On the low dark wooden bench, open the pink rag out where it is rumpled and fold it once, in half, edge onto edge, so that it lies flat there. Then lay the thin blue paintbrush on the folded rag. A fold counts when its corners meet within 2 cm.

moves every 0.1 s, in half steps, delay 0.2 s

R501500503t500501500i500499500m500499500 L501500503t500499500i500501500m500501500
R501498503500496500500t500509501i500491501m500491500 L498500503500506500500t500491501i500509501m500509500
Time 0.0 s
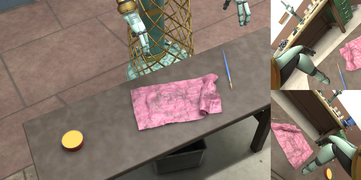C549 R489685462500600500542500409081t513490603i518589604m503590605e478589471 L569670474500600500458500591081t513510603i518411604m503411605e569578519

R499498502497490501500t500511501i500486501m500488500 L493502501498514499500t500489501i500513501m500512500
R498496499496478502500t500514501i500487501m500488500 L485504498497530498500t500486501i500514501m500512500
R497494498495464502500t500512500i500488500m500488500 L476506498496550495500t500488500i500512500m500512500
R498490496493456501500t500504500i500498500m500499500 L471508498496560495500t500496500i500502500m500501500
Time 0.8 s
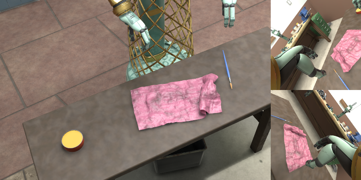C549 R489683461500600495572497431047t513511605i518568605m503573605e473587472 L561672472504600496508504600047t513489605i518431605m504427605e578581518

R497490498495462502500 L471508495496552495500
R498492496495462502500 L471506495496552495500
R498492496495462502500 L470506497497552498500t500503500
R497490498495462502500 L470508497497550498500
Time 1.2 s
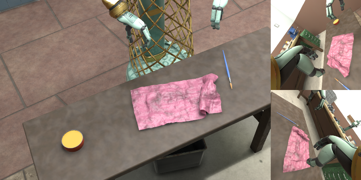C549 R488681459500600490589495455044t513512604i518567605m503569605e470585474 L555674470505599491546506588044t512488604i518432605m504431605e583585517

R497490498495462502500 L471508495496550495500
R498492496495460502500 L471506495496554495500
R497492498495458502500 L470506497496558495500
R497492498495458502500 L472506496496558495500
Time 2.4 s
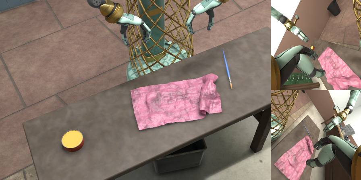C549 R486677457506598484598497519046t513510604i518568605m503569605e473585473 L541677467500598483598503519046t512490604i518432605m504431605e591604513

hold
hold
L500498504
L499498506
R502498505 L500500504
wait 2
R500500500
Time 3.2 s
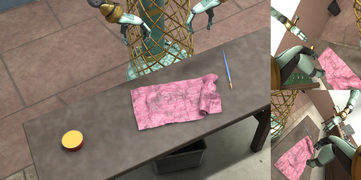C549 R486677457506599484598497519046t513510604i518568605m503569605e473585473 L541677467500598483598503520046t512490604i518432605m504431605e591604513

R500506500e499512497 L501506503e497508498
R501516503e499520497 L501516503e497518498
R501526503e501530498 L501526503e498530499
R501536503e504540498 L501536503e498540499
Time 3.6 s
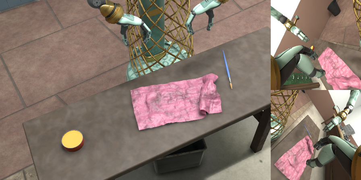C549 R486678457506598484598497519046t513510604i518568605m503569605e473585473 L541678467500598483598503520046t512490604i518432605m504431605e590604513

R501544503e502548497 L501544503e499550497
R501552503e499554493 L501552503e499556497
R501550503e499554493 L501550503e499554497
R501544503e502548497 L499544502e499548497
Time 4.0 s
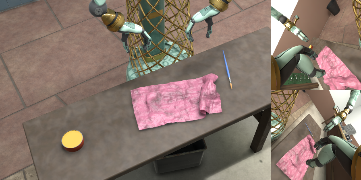C549 R486687457506598484598497519046t513510604i518568605m503569605e473593473 L541687467500598483598503520046t512490604i518432605m504431605e590612513

R501540503e504544498 L499540502e498546499
R501540503e502546497 L501540503e498546499
R501538503e501544498 L501538503e500544500
R501540503e501544498 L501540503e500544500
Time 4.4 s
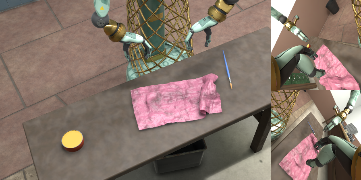C549 R486697457506598484598497519046t513510604i518568605m503569605e473603473 L540697467500598483598503520046t512490604i518432605m504431605e590622512

R501538503e504544498 L501538503e498544499
R499540502e504544498 L501540503e498544499
R499540502e502546497 L501542503e498546499
R501538503e501544498 L501538503e500544500
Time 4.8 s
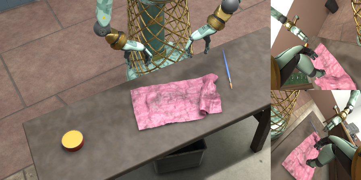C549 R486706457506598484598497519046t513510604i518568605m503569605e473612473 L541706467500598483598503520046t512490604i518432605m504431605e590631512

R501540503e501544498 L501540503e500546500
R501540503e502546497 L501540503e498546499
R501540503e502546497 L499542502e499546497
R501538503e503542499 L499538502e498542499
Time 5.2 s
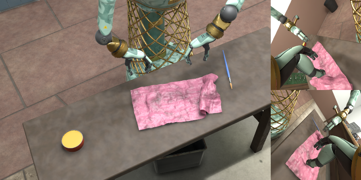C549 R486715457506598484598497519046t513510604i518568605m503569605e473621473 L541715467500598483598503520046t512490604i518432605m504431605e590640513

R501540503e503544499 L501538503e500544500
R501540503e503546499 L501540503e500546500
R501536503e504542500 L501538503e500544500
R499528502e503534502 L501528503e500536500
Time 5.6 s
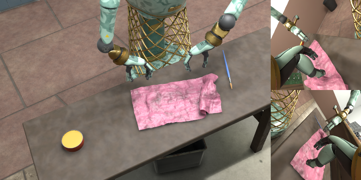C549 R486724457506598484598497519046t513510604i518568605m503569605e473630473 L541724467500598483598503520046t512490604i518432605m504431605e590648513

R499516502e502524501 L501516503
R502506501e503512499
Re502506497
hold
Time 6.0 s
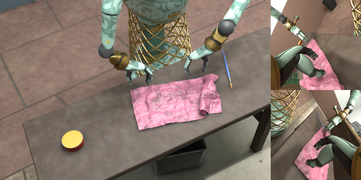C549 R486729457506598484598497519046t513510604i518568605m503569605e473637474 L541729467500598483598503520046t512490604i518432605m504431605e590655513

L499502502
hold
R501502503 L501502503
R500508504498498499500 L501510503
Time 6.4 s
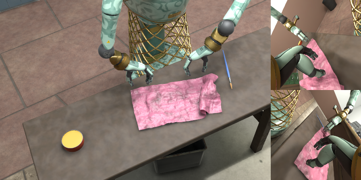C549 R486729457506598484598497519046t513510604i518568605m503569605e473637473 L541729467500598483598503520046t512490604i518432605m504431605e590655513

R500518504498496499500 L500518500500502500500
R500528504500494500500 L499528497
R500534504500494500500 L500536496498502499500
R500538504500494500500 L502538497498502499500
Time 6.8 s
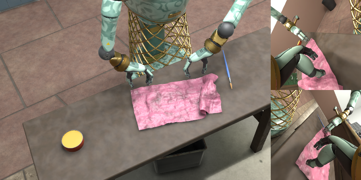C549 R486732457507598483598497521046t513510604i518568605m503569605e472638473 L540732467500598483598503519046t512490604i518432605m504431605e590657512

R499536502500494500500 L500536500500502500500
R501524503 L499526502
R501514503 L501516503
R501506503
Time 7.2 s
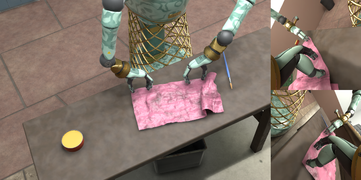C549 R486740457508598484597496525046t513510604i518568605m503569605e471645469 L540740466500598483598503517046t512490604i518432605m504431605e589664511

hold
R500504500
Lt502501500
Rt501505500i500495500m500496500 Lt502495500i500505500m500504500
R503504502 L497504501t501495500
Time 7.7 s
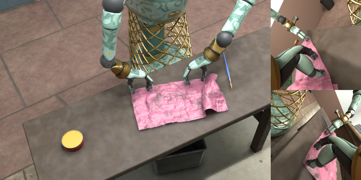C549 R486740458508598484597497525046t512510604i518568605m503569605e471647468 L540740466500598482598503517045t512489604i518432605m504431605e589665510

R505502503m500495500 L496504500i500505500m500504500
R506502501t501505500i500495500m500496500 L496504500i500505500m500504500
R506504501t501505500m500496500 L495504502499500502500t501496500m500504500
R507504504i500495500m500496500 L495504502t501496500i500505500m500504500
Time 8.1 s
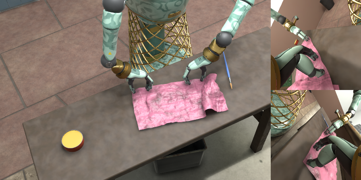C549 R487740458507598484597497525040t512512604i518564605m504564605e471647468 L540740466501598482598503517039t512487604i518436605m504435605e588665510

R507502504t501505500i500495500m500496500 L495504502t501501500i500504500m500504500
R507502504t501505500i500496500m500496500 L493504501i500504500m500504500
R507504504t501505500i500495500m500496500 L493504501i500504500m500504500
R505504503t501505500i500496500m500496500 L495504502i500504500m500504500
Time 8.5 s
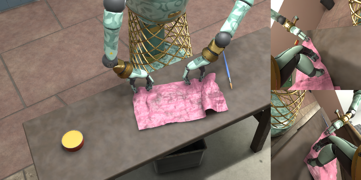C549 R488740458508598484597497525032t512515604i518558605m504559605e472647468 L539740466500598482598503517034t511487604i518440605m504440605e588665510

R505502503i500496500m500496500 L495504502i500504500m500504500
R507504504t501505500i500495500m500496500 L495504502i500504500m500504500
R508504502t501505500i500495500m500496500 L495504502i500504500m500504500
R506502501t501506500i500496500m500496500 L495504502i500504500m500504500
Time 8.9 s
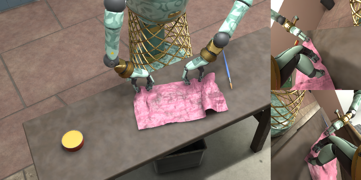C549 R489740458508598484597497525024t511518604i517554605m504555605e472646468 L537740466500598482598503517032t511490604i517445605m504445605e587665509

R505502503t501506500i500495500m500496500 L493502501i500504500m500504500
R507502504t501506500i500495500m500496500 Li500503500m500504500
R507502504t501506500i500495500m500496500 L496502500i500503500m500504500
R505500503t501506500i500495500m500496500 L495502502i500503500m500504500
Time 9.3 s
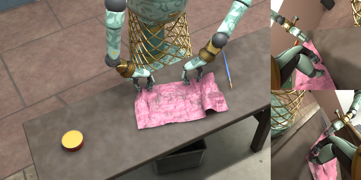C549 R491740459508598484597496525014t511522605i517548605m504550605e473646468 L536740465500598482598503517026t511489604i517451605m504450605e586665509

R505500503t501506500i500495500m500496500 L495500502i500503500m500504500
Rt501506500i500495499m500495500 Li500503500m500504500
Rt501507499i500494498m500495500 L499500502i501503500m500504500
Rt501508499m500495500 Lm500505500
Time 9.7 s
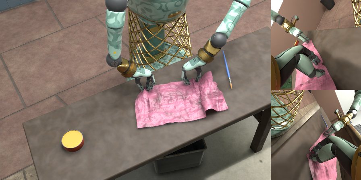C549 R492740459508598484597496525005t512527605i517543606m504545605e474646469 L535740465500598482598503517022t512489604i517455605m504455605e585665508

Rt501503499i500499500m500495500 Li500504500m500505500
Rt502512497i499494498m500498499 Lm500505500
Rt503525490i498484493m501493496 Li500504499
Rt505537481i497476487m501489493 Lt501495500m499500500
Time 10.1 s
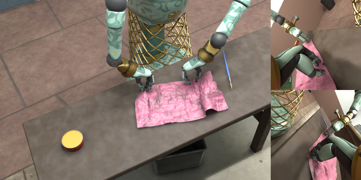C549 R492740459508598484597496525001t512529605i518543606m503541606e474646469 L535740465500598482598503517017t512488604i518457605m504460605e585665508

Rt506538479i497475486m501488492 Lt502481497i499509496m500504497
Rm500487492 Lt503468492i498515493m501508495
Rt506538479i497476486 Lt504463486i497520489m502512493
Li497518489
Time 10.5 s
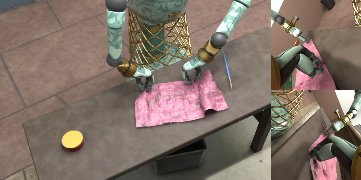C549 R492740459508598484597496525000t512530605i518541605m503541605e474646469 L535740465500598482598503517003t513479603i517464603m503463604e585665508

R502496501 L501494503t504469485i497519487m501509494
R503488499t506538478m501487492 L501484503500498500500t504467485
R504478498500496500500 L502466505500496500500
R505468498499494502500 L502452508500494500500
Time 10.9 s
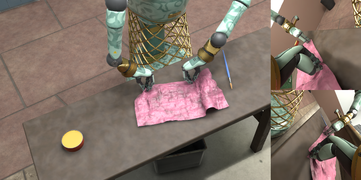C549 R492740459508598484597496525000t512531605i518541605m504541606e474645469 L535739465500598482598503517000t513475603i517464603m504465604e585665509

R508462498497494501500 L503444511500492500500
R510462494498494499500 L503444511500490500500
R512464491500488500500 L504446514500484500500
R515466486500484500500 L505450516500476500500
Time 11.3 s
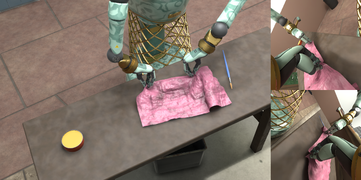C549 R494733458508598484596497529000t512531605i518541605m503541606e476640471 L535729467501598482597503523000t513474603i518463604m504465604e586655510

R509476480500482500500 L497466514500474500500
R500486472500484500500 L485484510500476500500
R484500472500490500500 L474504501500486500500
R469512478 L465520492
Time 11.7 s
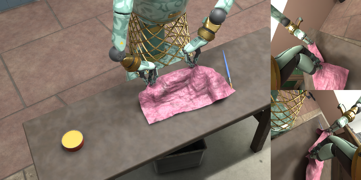C549 R496726454510598485592497540000t512531605i518541605m503541606e481637473 L535720469504598483592503539000t513474603i518463604m504465604e583643514

R464518482 L462526485
R463520484 L463528484499500502500
R461518484 L465530485
R462518485 L465528485
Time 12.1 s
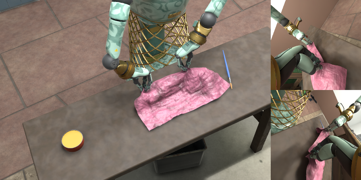C549 R489729448511598486590496543000t512531605i518541605m503541606e479642470 L528724467505598483591503542000t513474603i518463604m504465604e575643511

R463518484 L465528485
R463518484 L465528485
R463518484 L465528485
R463518484 L465528485
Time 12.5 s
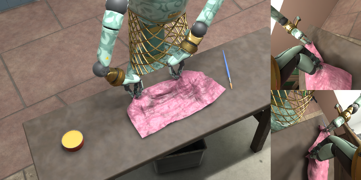C549 R481733445511598486590496543000t512531605i518541605m503541606e474648468 L520731463505598483591503542000t513474603i518463604m504465604e568649507

R467516486 L466526487
R472514489 L471522490
R479510493 L481516494
R489504496 L489510496e498526496
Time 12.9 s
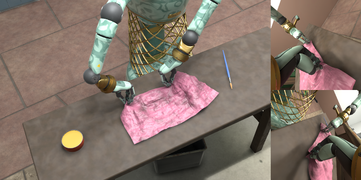C549 R473737441511598485590496543000t512531605i518541605m503541606e469655466 L512737460505598483591503542000t513474603i518463604m504465604e561656504

R496500500 Le504518498
hold
R501500503
hold
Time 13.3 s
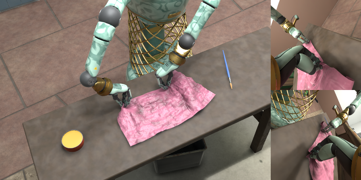C549 R471738440511598485590497543000t512531605i518541605m503541606e467658466 L510739458504598483590503542000t513474603i518463604m504465604e559661504

hold
L500498500
L502498492
L505498482
L510500471
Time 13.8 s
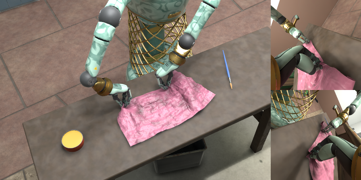C549 R471738440511598485590497543000t512531605i518541605m503541606e467658466 L510738458504598483591503542000t513474603i518463604m504465604e559661504

L514498460
L516498456
L516498461498500499500
L511498472
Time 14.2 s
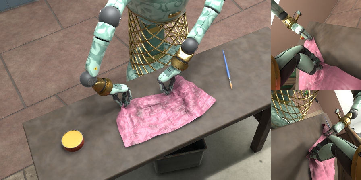C549 R471738440510598485590497543000t513531605i518541605m503541606e467658466 L512738450504598483591503542000t513474603i518463604m504465604e560667503

L507498483
L504498493
hold
hold
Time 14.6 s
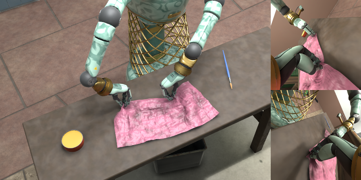C549 R471738440511598485590497543000t513531605i518541605m503541606e467658466 L514738444505598483591503542000t513474603i518463604m504465604e558674503

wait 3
L503498506
hold
L503498506
hold
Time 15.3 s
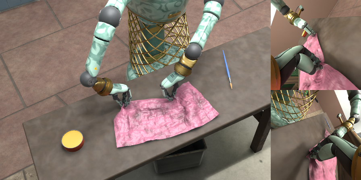C549 R471738440511598485590497543000t513531605i518541605m503541606e467658466 L514738444505598483591503542000t513474603i518463604m504465604e558675503

hold
Lt504469486i496520487m501509494
Lt502478491i498510494m500499498
Lt500499500i500484503m499481502
Lt499515501i501473502m500472502
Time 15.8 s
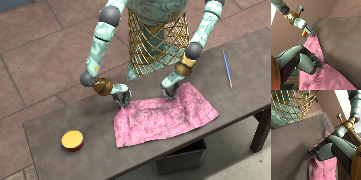C549 R471738440511598485590497543000t513531605i518541605m503541606e467658466 L514738444505598483591503542000t513474603i518463604m504464604e558674503

Lt499520501i500469501m500471501
Lt500517501i499479499m500483500
Li499491499m500492499
Lt500502500
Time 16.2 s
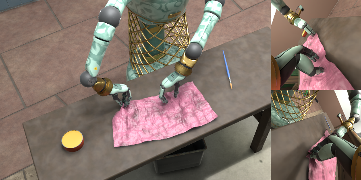C549 R471739440510598485590497543000t513531605i518541605m504540605e467658466 L514738444505598483591503542038t512486604i519436606m503436606e558674503

hold
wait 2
L500496504
L502494505
L507486508500498500500e513492501
